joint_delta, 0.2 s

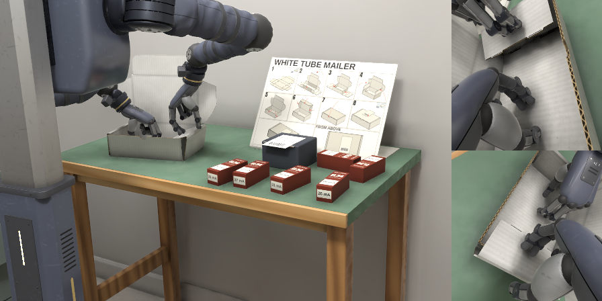R joints 74 22 -97 81 -92 60 142, 509 -40 888, 3 -32 -95, -8 94 -32, 47, tips 15 16 125, 23 80 126, 6 77 125, -10 40 66, -21 39 60. L joints 22 29 -36 90 59 -60 -39, 501 123 818, 2 -2 -100, -44 90 -2, 30, tips 14 -24 124, 24 -70 126, 6 -69 125, -9 -40 66, -21 -39 60. Torso joints 781. Base. Camera -1079 -985 1355, 85 44 -28, 45 -89 -4

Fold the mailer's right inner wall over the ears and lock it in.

R440549551490566441386509t500498500i501510499m501504500r500500500l501500499 L495498498482506510482507t500506501m500500500r500500500l500500500 T499 B500500500
